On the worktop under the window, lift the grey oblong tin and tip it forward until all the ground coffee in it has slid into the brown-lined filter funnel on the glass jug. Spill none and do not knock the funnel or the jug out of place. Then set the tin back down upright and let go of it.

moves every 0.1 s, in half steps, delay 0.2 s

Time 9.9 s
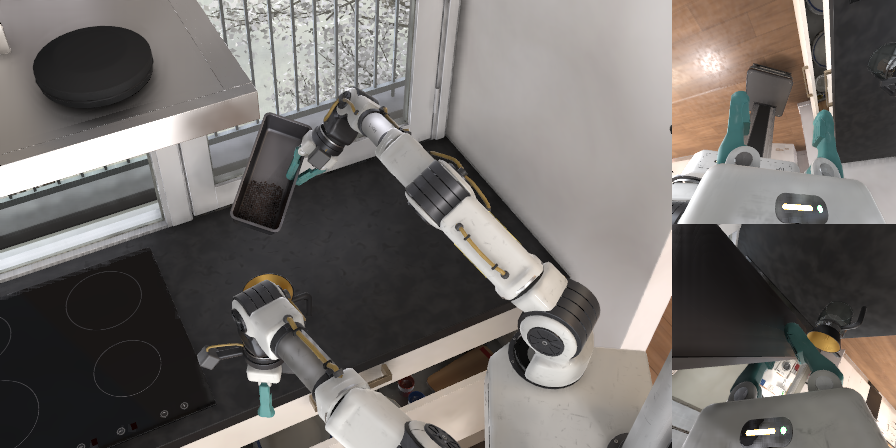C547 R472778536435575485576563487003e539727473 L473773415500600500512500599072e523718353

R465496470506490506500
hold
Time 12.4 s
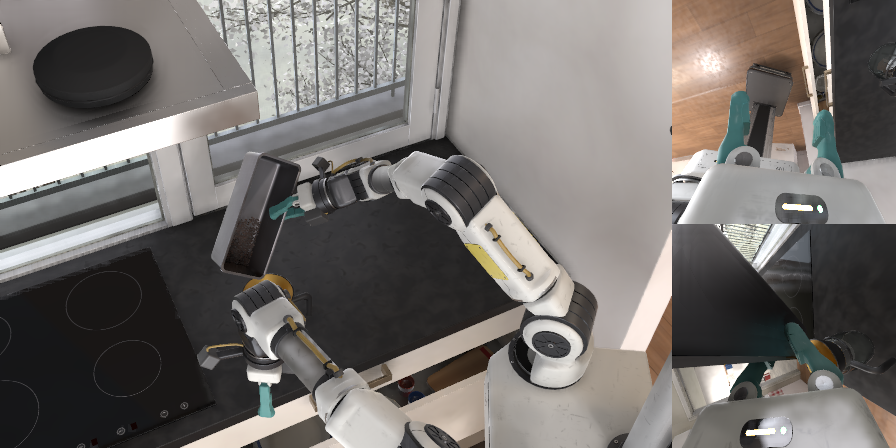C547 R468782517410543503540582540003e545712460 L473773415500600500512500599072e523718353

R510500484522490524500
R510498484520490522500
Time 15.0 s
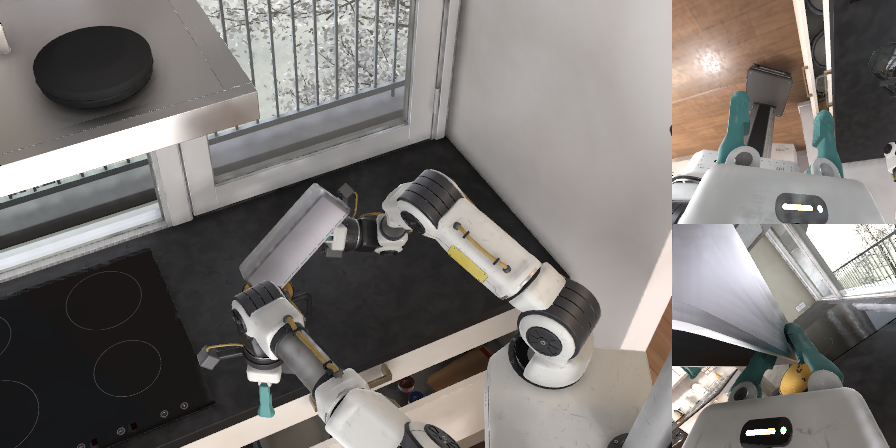C547 R477784509408467478465542584002e539736479 L473773415500600500512500599072e523718353

R506498497504498510500e505516513
hold
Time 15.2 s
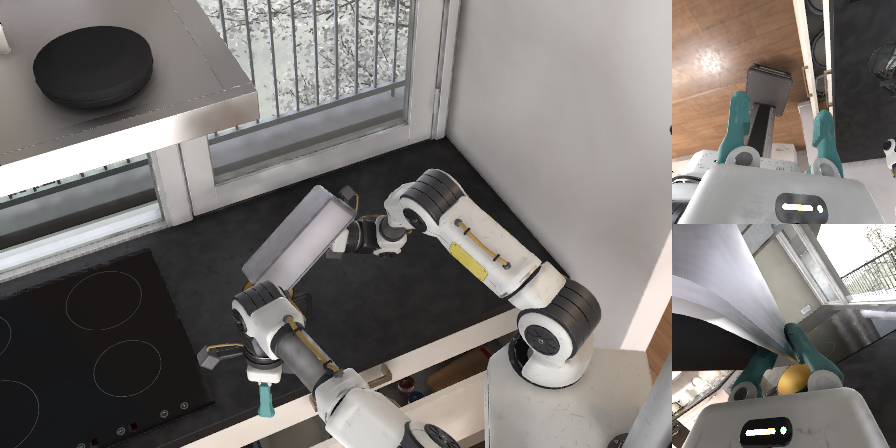C547 R478784509411462476461537584002e540738481 L473773415500600500512500599072e523718353

hold
hold
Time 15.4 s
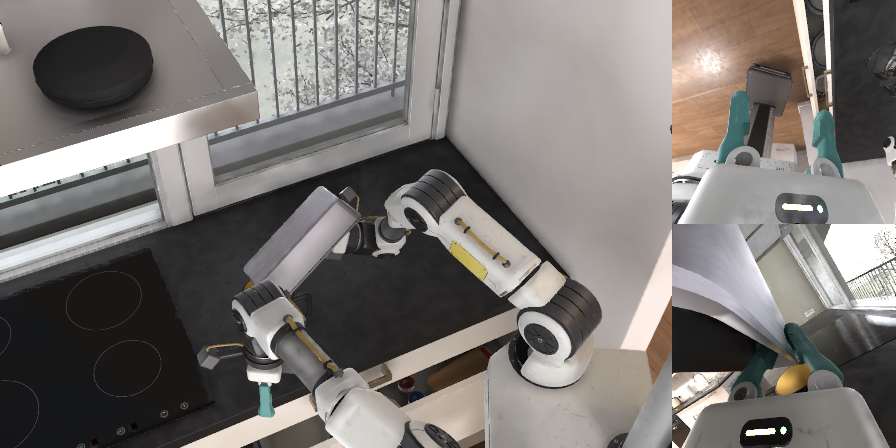C547 R478784509412460474459535584002e540739482 L473773415500600500512500599072e523718353

hold
R499494499496502493500e509486503
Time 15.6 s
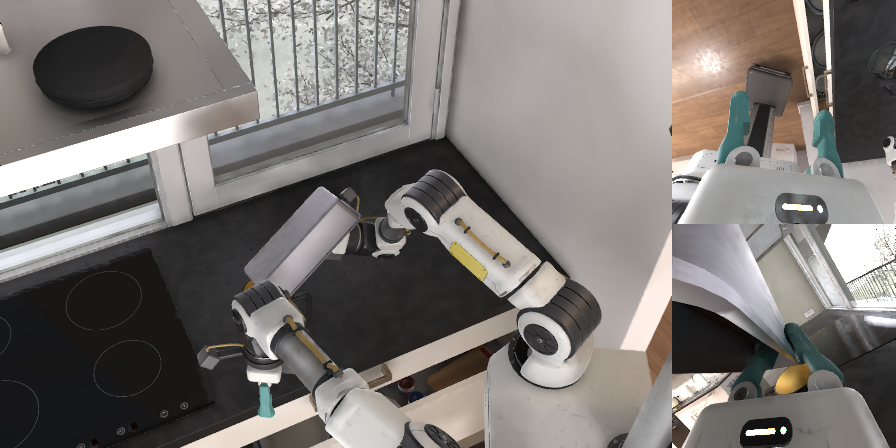C547 R478784509412460474459535584002e541739482 L473773415500600500512500599072e523718353

R494492500491504483500e517470502
R493488499485508475500e518452493
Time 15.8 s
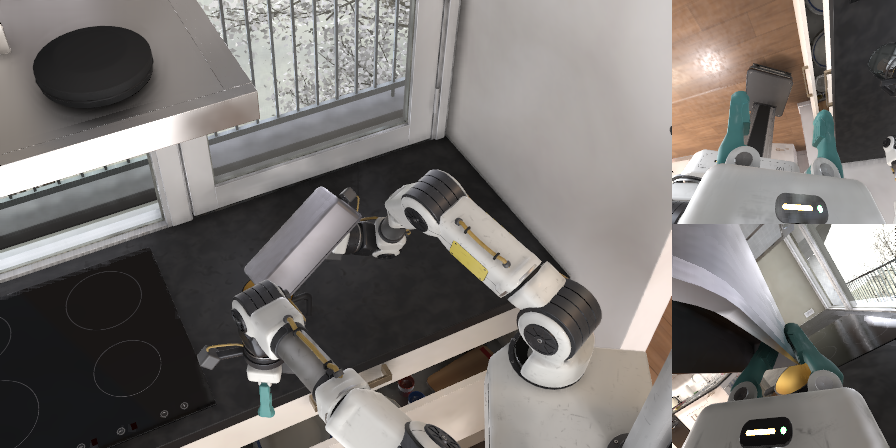C547 R478784509411461475460536584002e541738482 L473773415500600500512500599072e523718353

R491488497481510468500
R490486499479512467500
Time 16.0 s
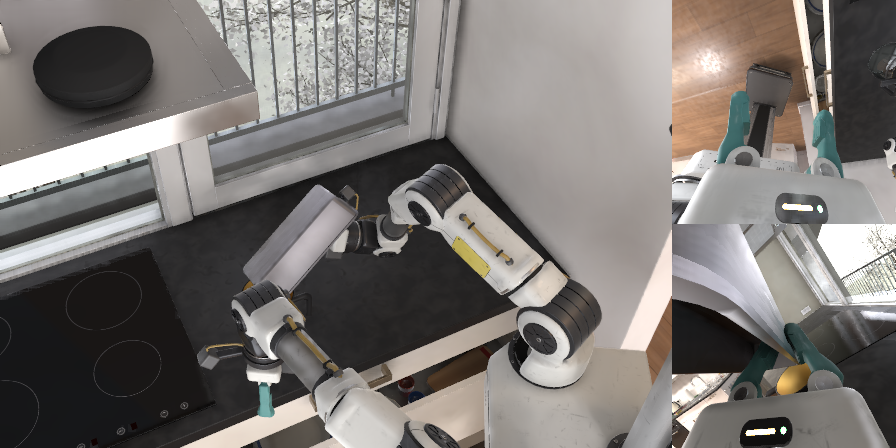C547 R477784509408467479465543583002e543734482 L473773415500600500512500599072e523718353

R489488500478512465500
R487490502478512465500
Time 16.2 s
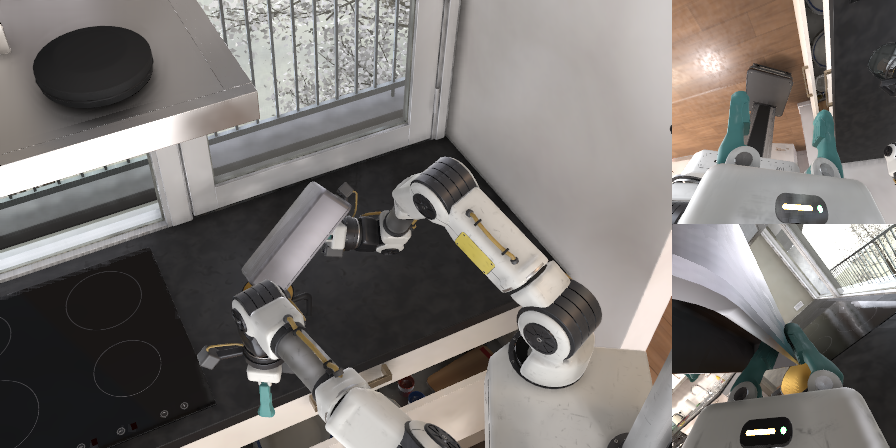C547 R476783509404477484474552581002e544728479 L473773415500600500512500599072e523718353

R487492502478512465500
R487494505477512467500
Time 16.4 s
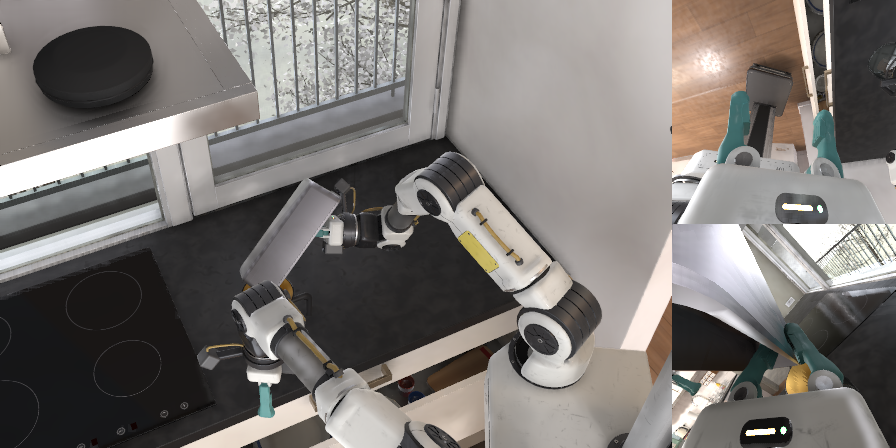C547 R474782510401488490485561578002e545722476 L473773415500600500512500599072e523718353

R487494507475512468500
R489496512475512468500
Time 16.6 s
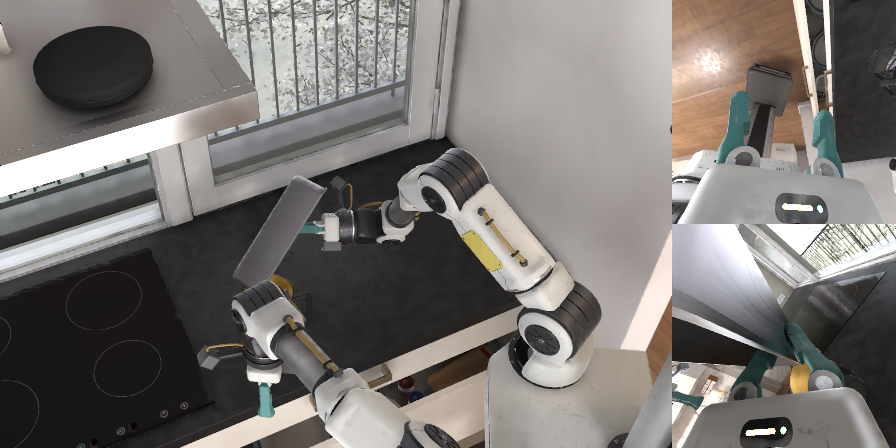C547 R473782510400499494495568573002e546718473 L473773415500600500512500599072e523718353

R489498514475512468500
R489498514475512468500
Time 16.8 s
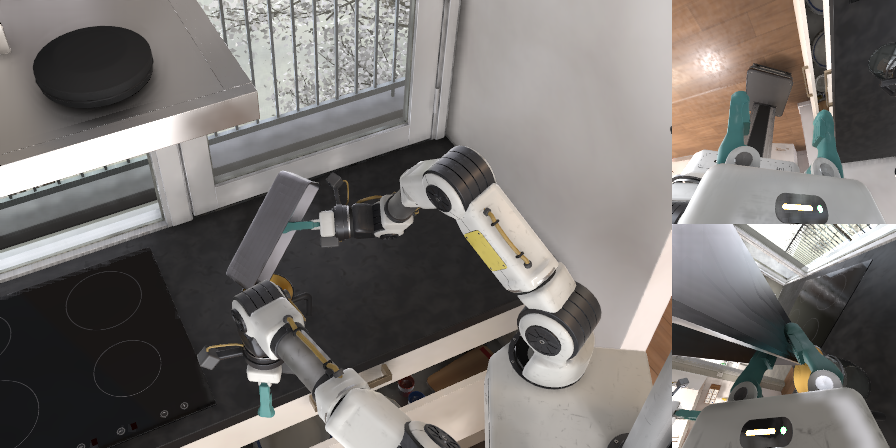C547 R472782511400510498506574567002e548715470 L473773415500600500512500599072e523718353

R490496516474512469500
R492492514472512471500
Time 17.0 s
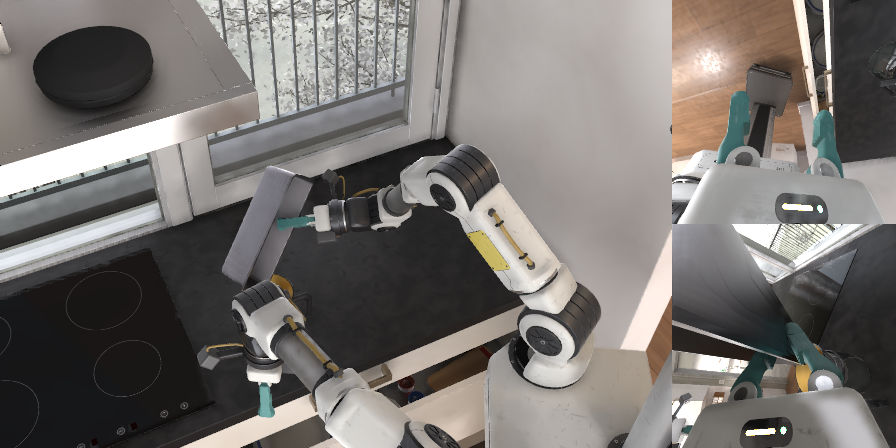C547 R470782513402521500517578560002e549713468 L473773415500600500512500599072e523718353

R495490514472512471500
R495488514472514471500
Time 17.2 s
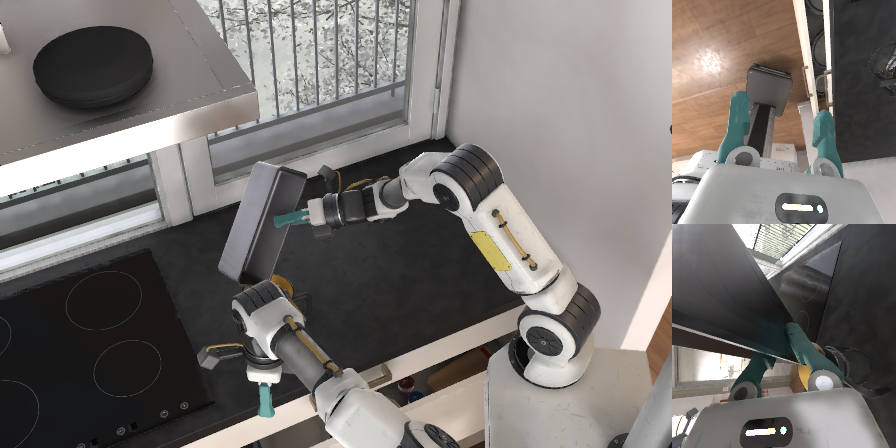C547 R469782515405531502527581552002e549711466 L473773415500600500512500599072e523718353

R495490517471514472500
R493488519470512474500
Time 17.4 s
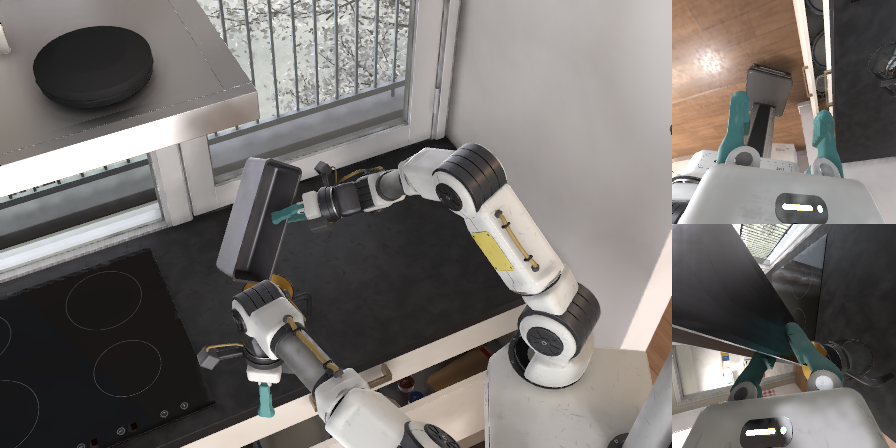C547 R469782517409541502538582543002e550710465 L473773415500600500512500599072e523718353

R491486521470510474500
R489484523468510472500
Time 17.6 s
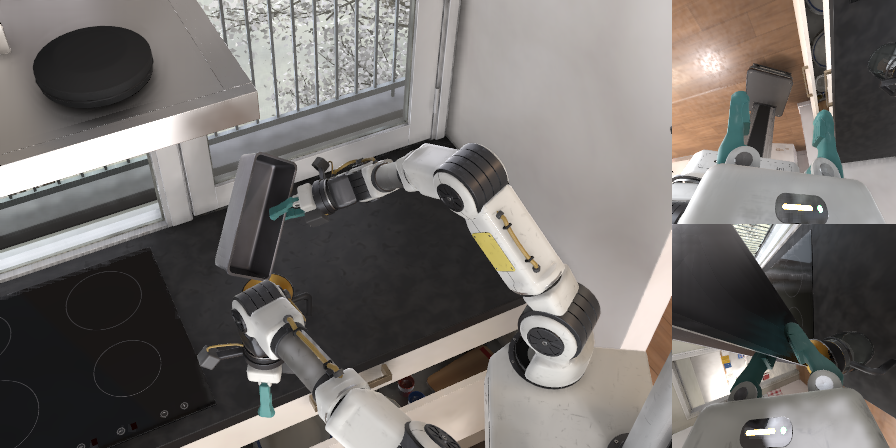C547 R468781519413550502547582533003e550710465 L473773415500600500512500599072e523718353

R488484527467510474500
R492484528468508475500
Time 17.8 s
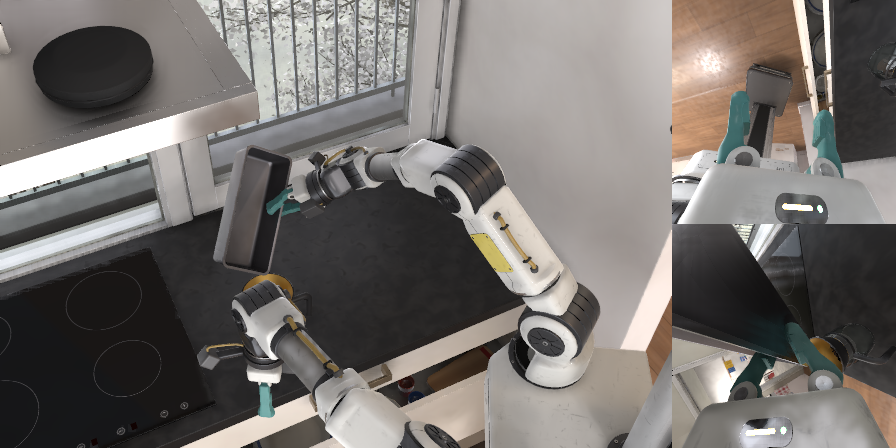C547 R466780521419558498556580522003e548711465 L473773415500600500512500599072e523718353

R498486531467506477500
R514488538468508478500
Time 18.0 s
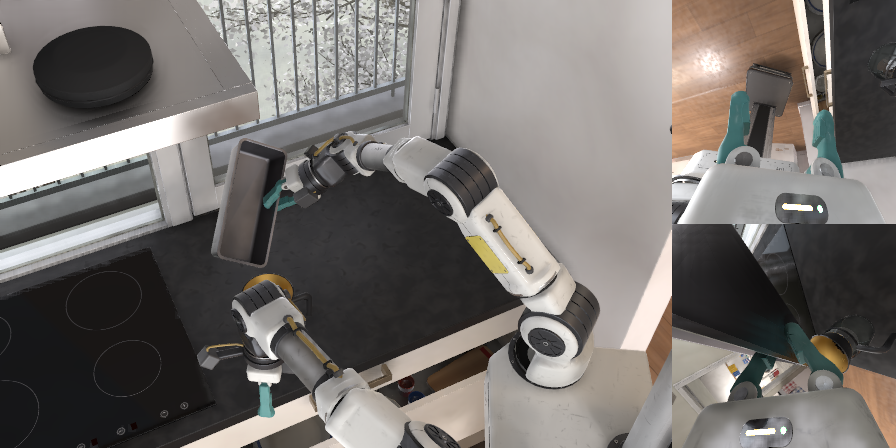C547 R465779524424565494564576512003e545715467 L473773415500600500512500599072e523718353

R534492546470512479500
R561494558474520484500
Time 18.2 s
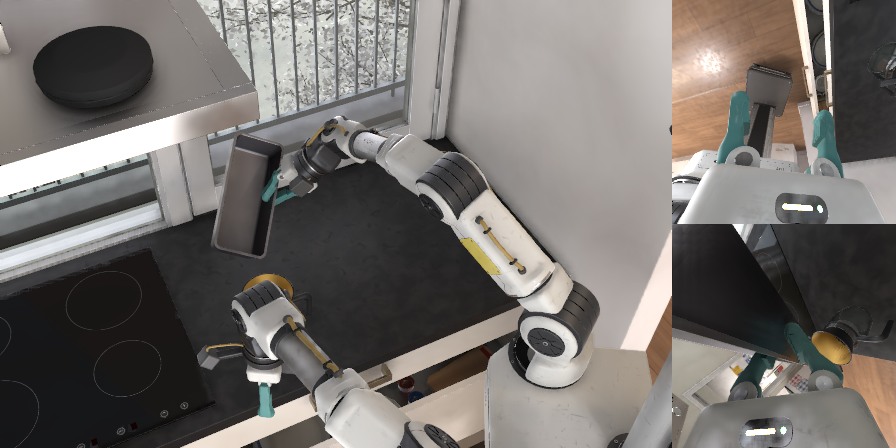C547 R466778528430570487570571503003e543719470 L473773415500600500512500599072e523718353

R582498565477526486500
R595502569480530489500
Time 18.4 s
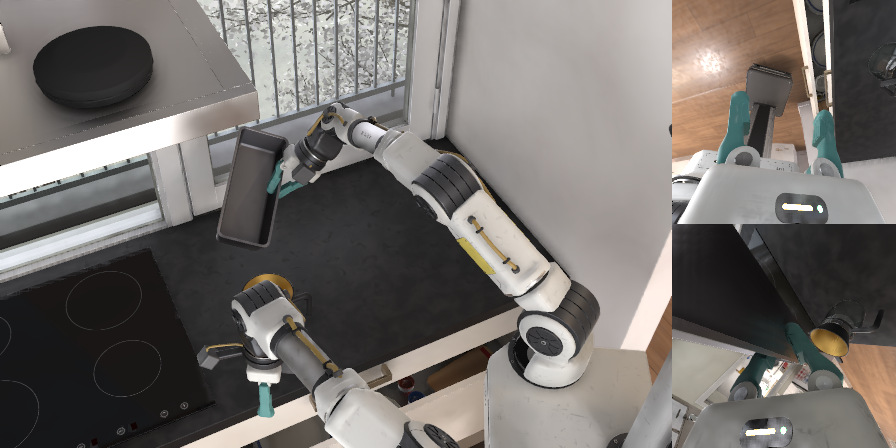C547 R471778533434574485575566492003e544723474 L473773415500600500512500599072e524718353

R601508566481530491500
R602514564483528492500
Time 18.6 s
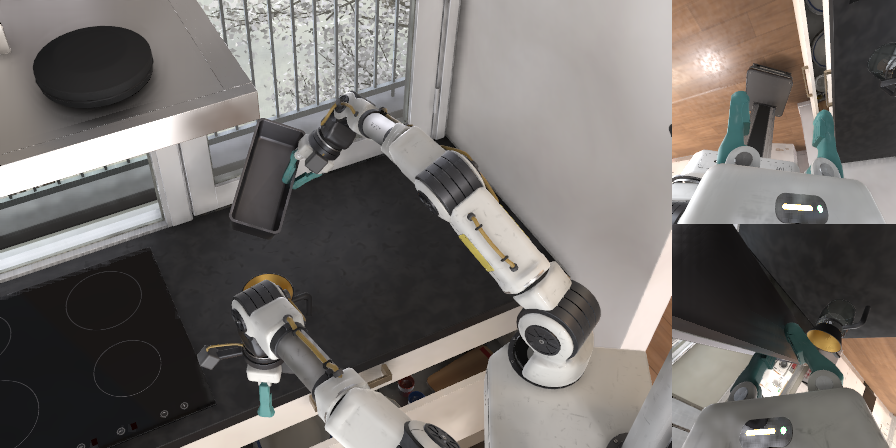C547 R480778540436575486576562480003e546723477 L473773415500600500512500599072e524718353

R602518561483526492500
R605524561481528493500
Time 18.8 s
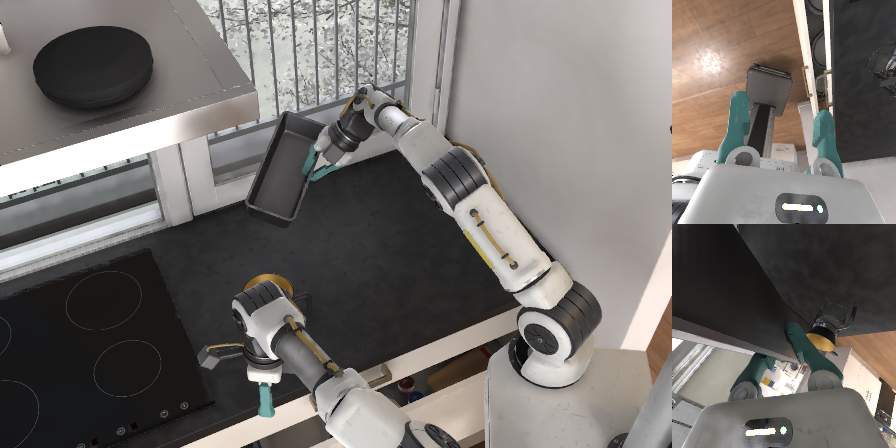C547 R490780547437576487576558469003e549724480 L473773415500600500512500599072e523718353

R603530557482530496500
R605536556482530496500
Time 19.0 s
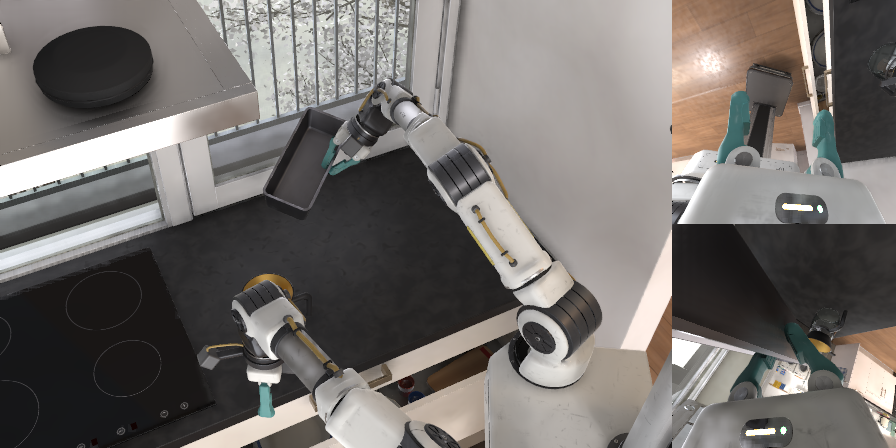C547 R499783553438577488574553458003e551726484 L473773415500600500512500599072e523718353

R602542550479530496500
R597548546477532498500
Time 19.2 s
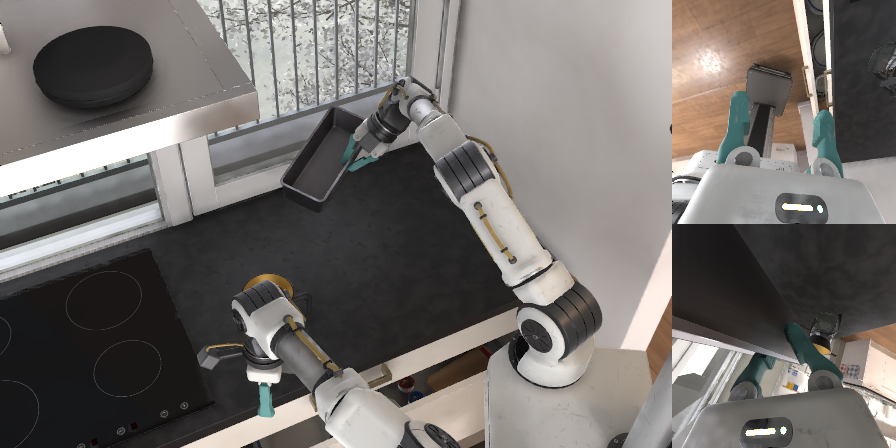C547 R510787559438578490569549447003e555728488 L473773415500600500512500599072e523718353

R597554540477534498500
R593560533477534501500
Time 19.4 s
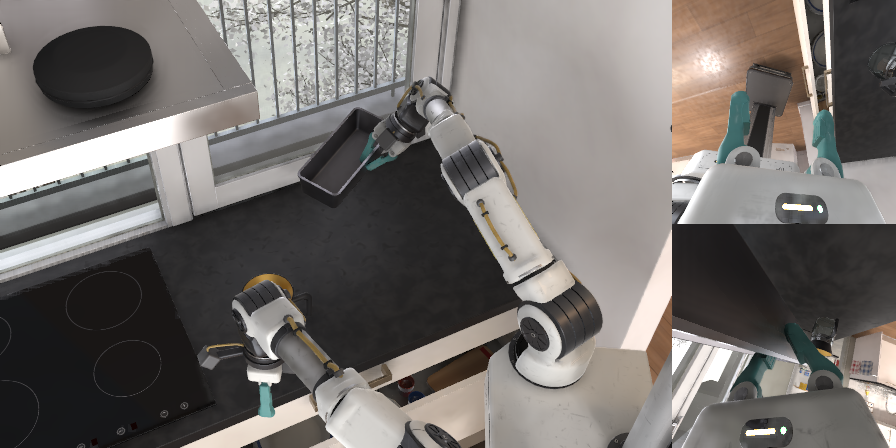C547 R519792564438577490564543436003e558732492 L473773415500600500512500599072e523718353

R590564528476534502500
R581570519477534503500
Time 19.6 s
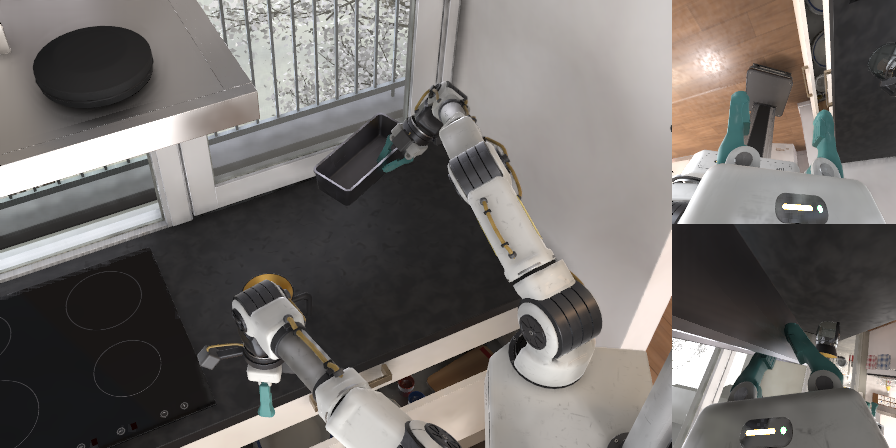C547 R528798568437577491556537426003e562736496 L473773415500600500512500599072e523718353

R572572514479536502500
R565580504482538505500e532532519
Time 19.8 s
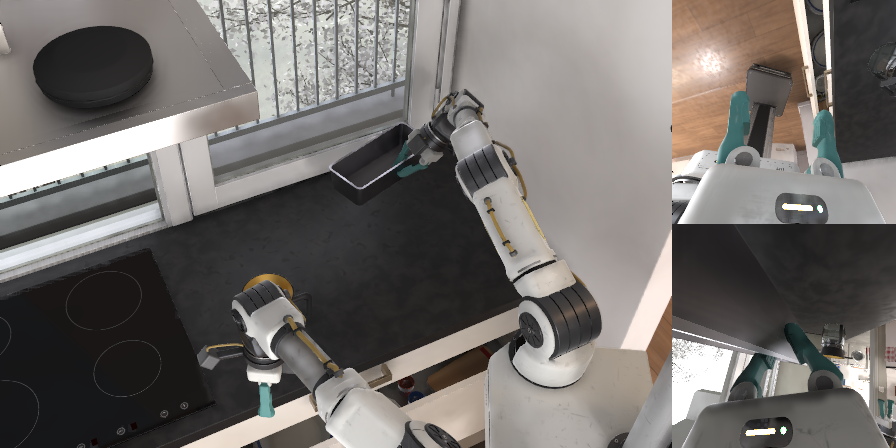C547 R536805570435576492547531417003e566741499 L473773415500600500512500599072e523718353

R559584499485536505500e529532516
R547588498492530503500e520534511
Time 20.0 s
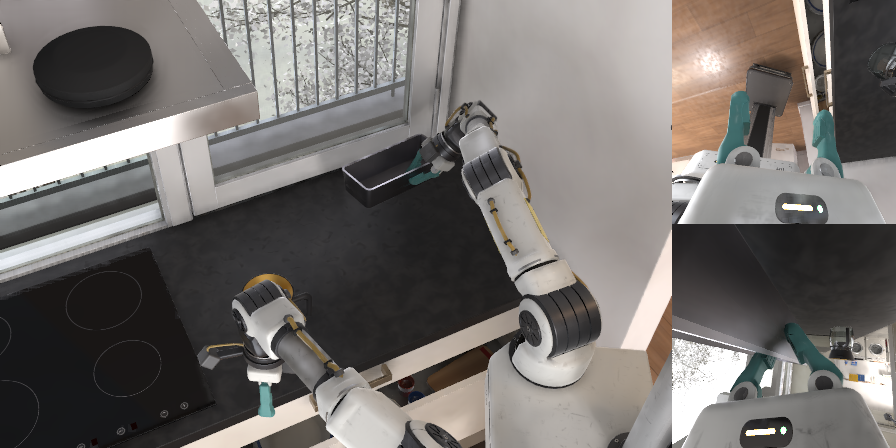C547 R543813571434575495535525410003e569744501 L473773415500600500512500599072e523718353

R532584498496520502500e517546514
R518564498499510501500
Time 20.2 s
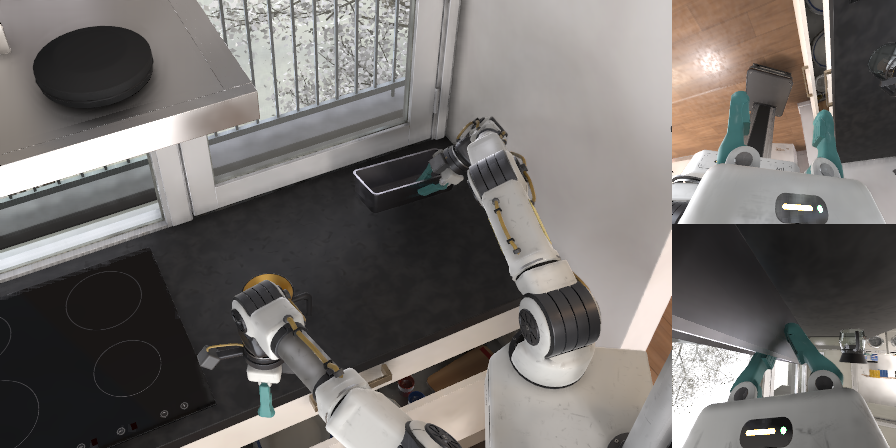C547 R548822571432574499525521406003e571748502 L473773415500600500512500599072e523718353

R510544498
R503520497
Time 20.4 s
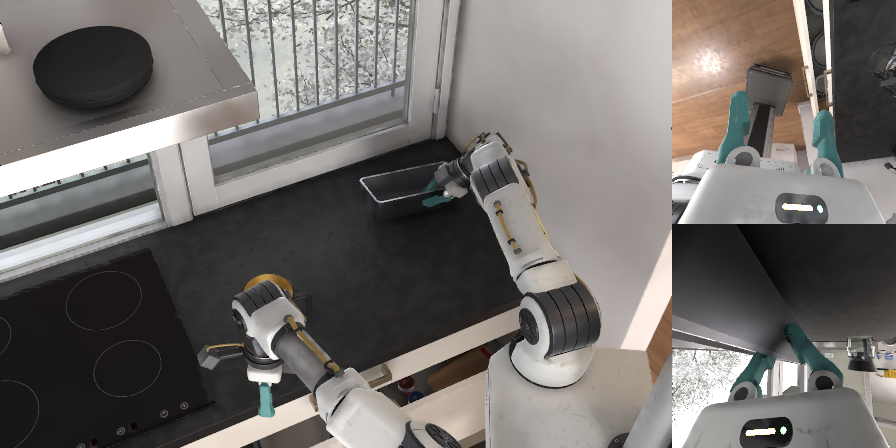C547 R549830571432573501521521404002e573752503 L473773415500600500512500599072e523718353

hold
hold
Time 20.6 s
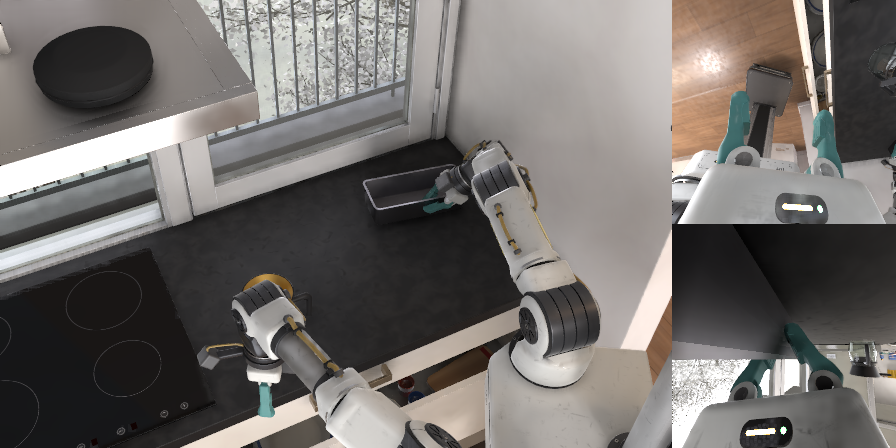C547 R550833571432573501521521404002e573754504 L473773415500600500512500599072e523718353

R501496499
hold
R501498499501500499534
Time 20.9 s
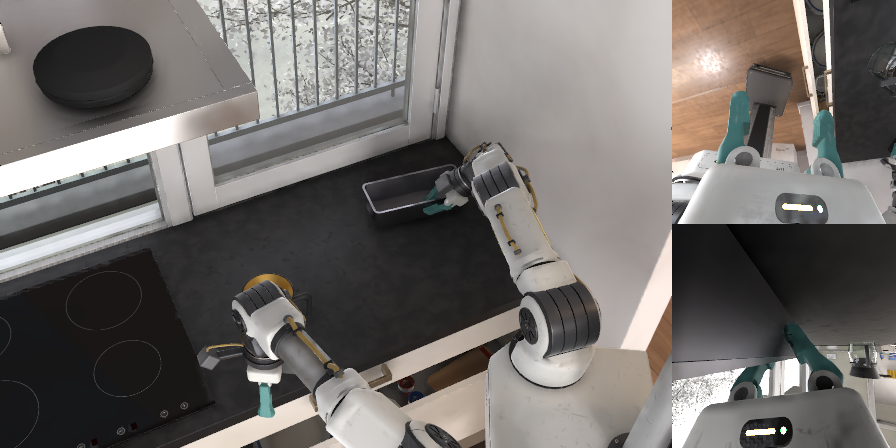C547 R550833571432573501521521404002e573754504 L473773415500600500512500599072e523718353

hold
hold
hold
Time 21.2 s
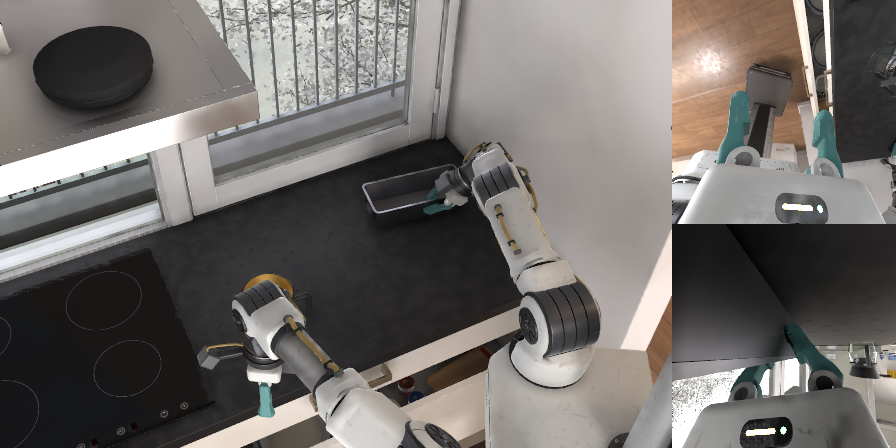C547 R550833571432574501521521404002e573754503 L473773415500600500512500599072e523718353

hold
hold
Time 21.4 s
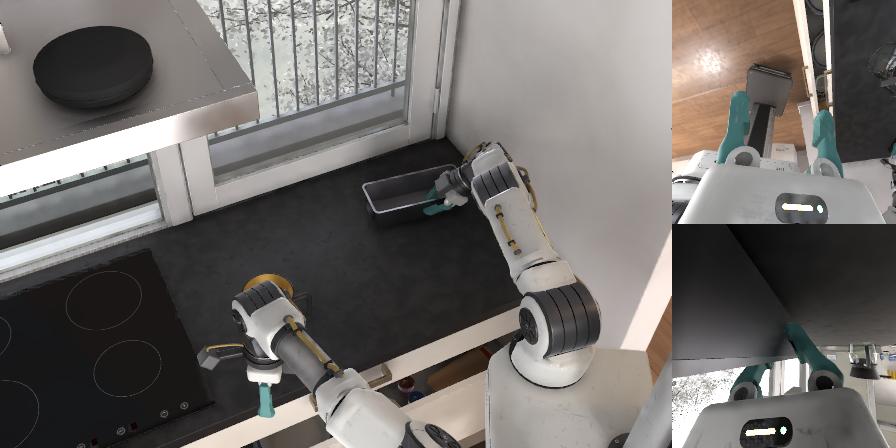C547 R550833571432574502521521404026e573754503 L473773415500600500512500599072e523718353

R503484497
R507464498
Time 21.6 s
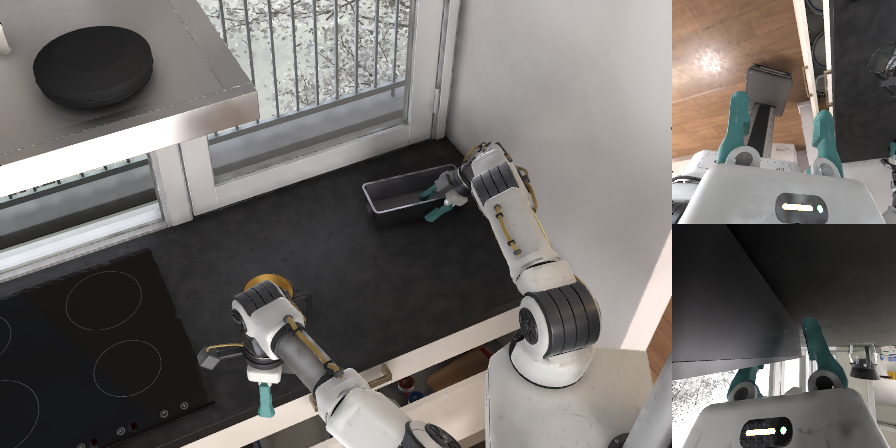C547 R550833571432574502521521404040e573754503 L473773415500600500512500599072e523718353

R511438500499498499500
R514414503497496494500
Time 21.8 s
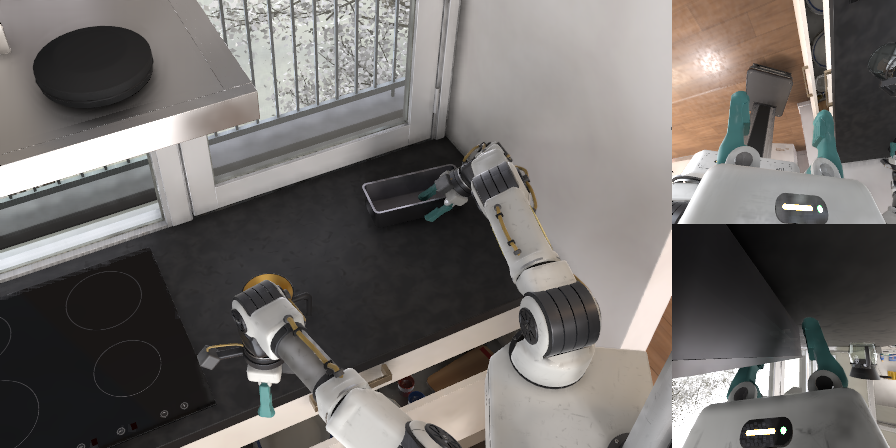C547 R550831571432574502521521404040e573752503 L473773415500600500512500599072e523718353

R513402512494492489500
R508402527491490486500
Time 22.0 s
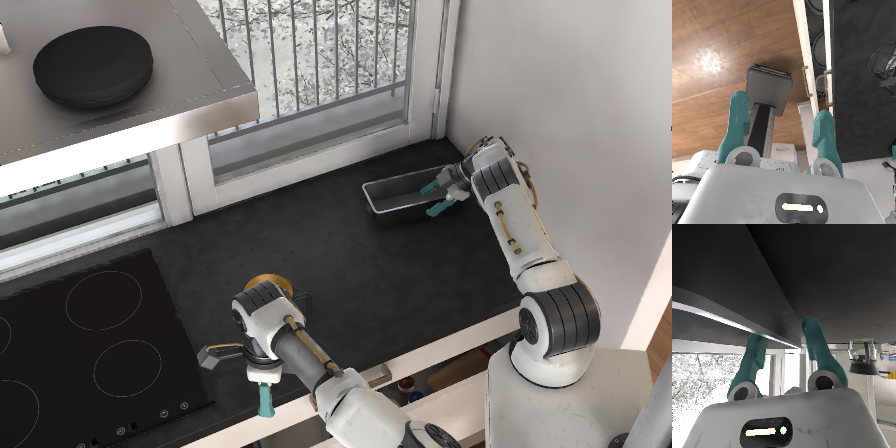C547 R551825572433574501521520404040e572747502 L473773415500600500512500599072e523718353

R504422534491490486500
R501448534491492489500
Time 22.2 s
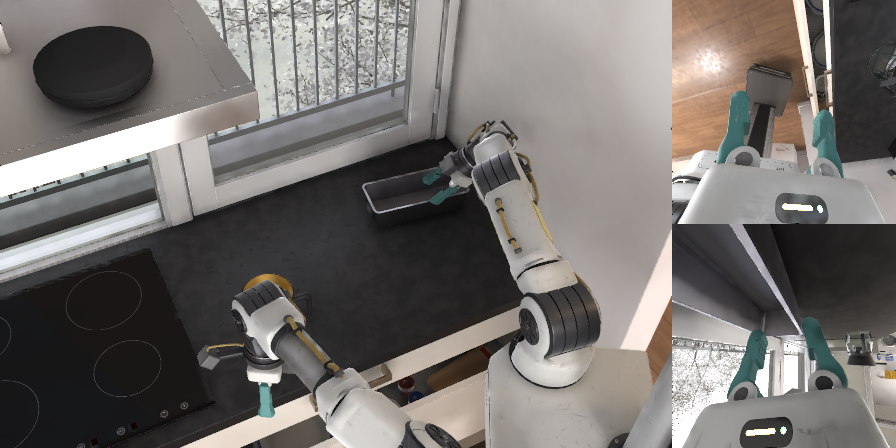C547 R552815573436577498525518405040e573746502 L473773415500600500512500599072e523718353

R499470524496494493500
R499484510e553572509
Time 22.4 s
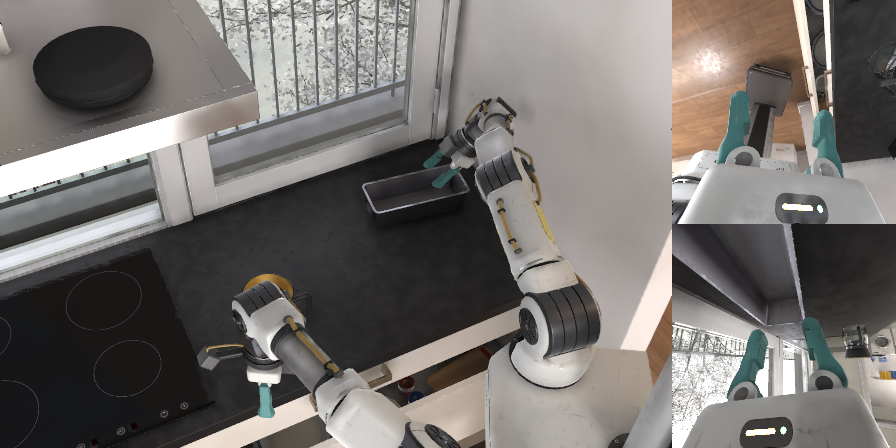C547 R552808577440580493528514405040e577752504 L473773415500600500512500599072e523718353

R499492499500500500500e526536502
hold
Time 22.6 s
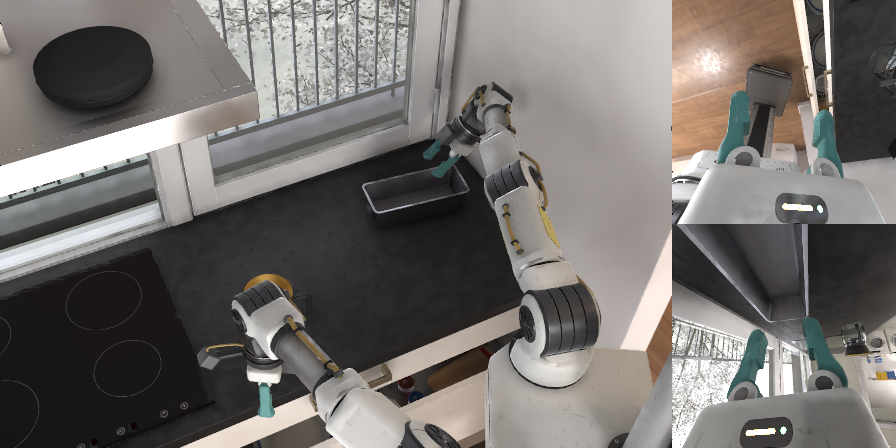C547 R552806580443581491531511405040e583759505 L473773415500600500512500599072e523718353

hold
hold
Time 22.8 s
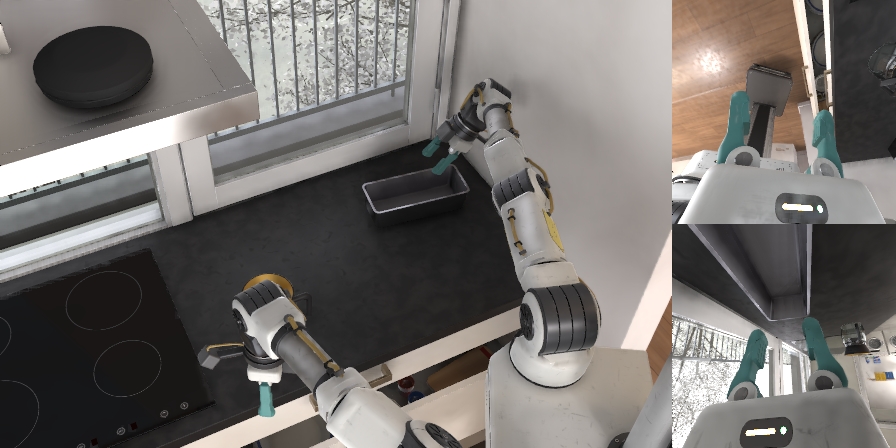C547 R552805580443581491531511405040e584760505 L473773415500600500512500599072e523718353

hold
hold
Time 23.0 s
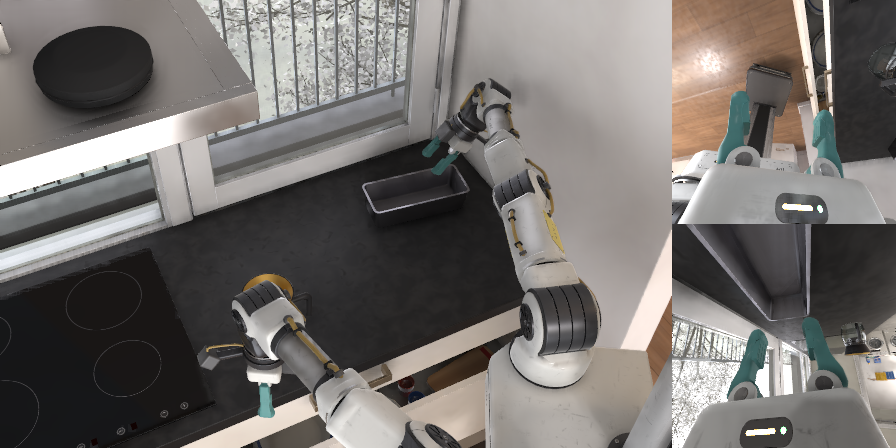C547 R552805580442581491530511405040e584761505 L473773415500600500512500599072e523718353

hold
hold
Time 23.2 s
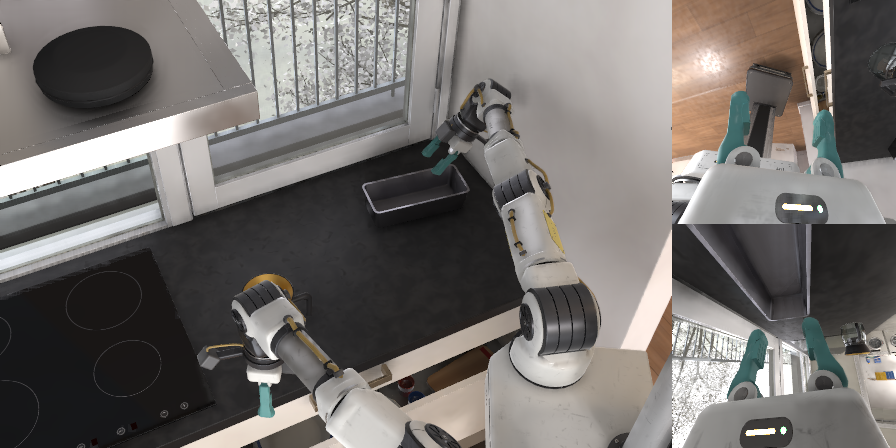C547 R552805580442581491530511405040e584761505 L473773415500600500512500599072e523718353

hold
hold
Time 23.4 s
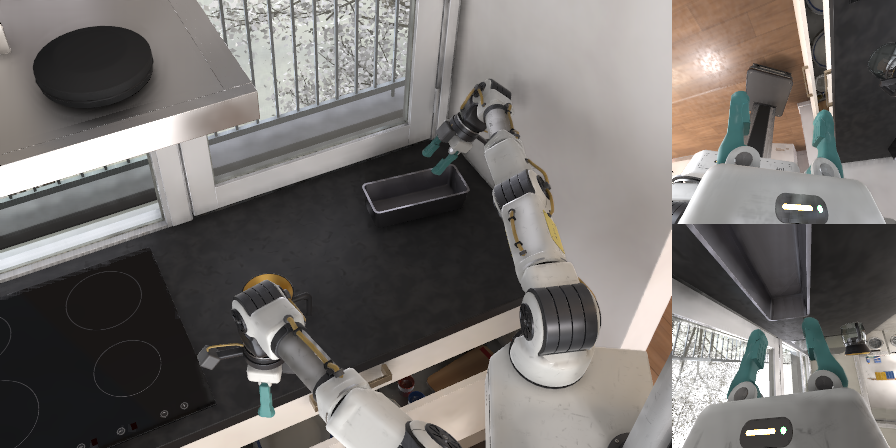C547 R552805580442581491530511405040e584761505 L473773415500600500512500599072e523718353

hold
hold
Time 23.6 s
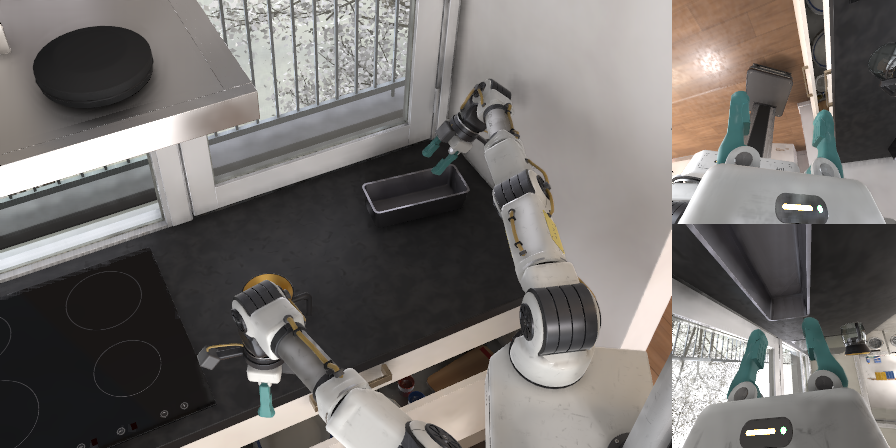C547 R552805580442581491530511405040e584761505 L473773415500600500512500599072e523718353

done
